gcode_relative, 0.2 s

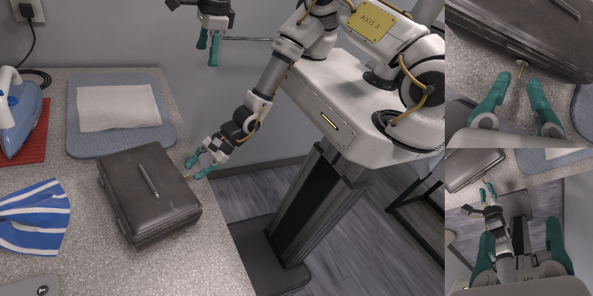R 377 -143 325, 0 0 -100, 0 -100 0, 72. L 413 -20 57, 71 15 -68, 34 -93 15, 23. Camera 604 410 584, -38 -63 -67, -92 36 18

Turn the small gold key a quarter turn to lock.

T1 G91 G1 X0.4 Y0.0 Z-0.1
T2 G91 G1 X7.1 Y1.4 Z-7.9 A5.1 B1.7 C-4.5 S23.0
